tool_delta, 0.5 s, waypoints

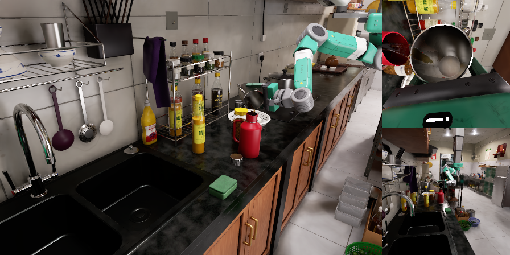R 257 322 1091, -74 10 66, -22 -97 -10, 82. Base. Camera 1416, 0 40 92, 100 1 0

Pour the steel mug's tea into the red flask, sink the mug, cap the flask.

R502503498496499496491 B500500500
